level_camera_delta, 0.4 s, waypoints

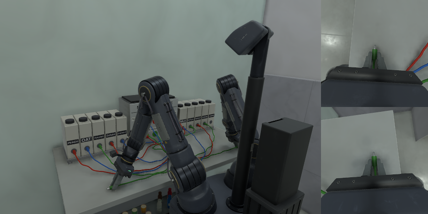R 535 617 1261, 43 87 25, 49 0 -87, 14. L -198 617 819, -43 86 -26, -51 0 86, 14. Base. Camera 632, 1 27 96, 100 -3 0

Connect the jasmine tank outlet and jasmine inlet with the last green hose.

R493424530500475500486 L520349536501525500486
